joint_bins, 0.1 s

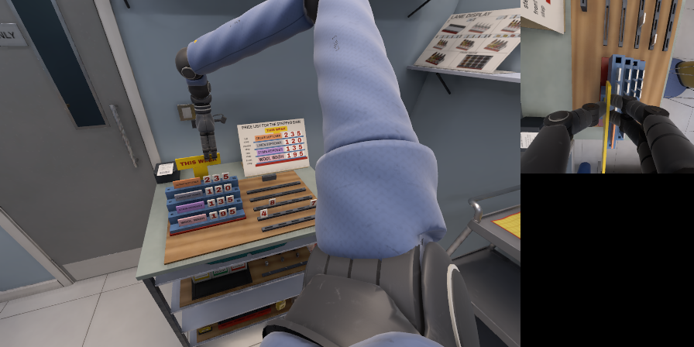R joints -35 136 22 96 -63 37 -19, 741 -527 1114, -5 4 -100, -83 55 7, 0, tips 0 -10 175, 15 10 177, -15 10 178. Torso joints 680. Base. Head -51 33. Camera 109 -76 1516, 52 -65 -55, -78 -62 0

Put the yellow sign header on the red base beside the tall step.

128 128 128 128 128 128 128 0 128 128 128 128 128 128 128 128 128 128 128 128 128 128 128
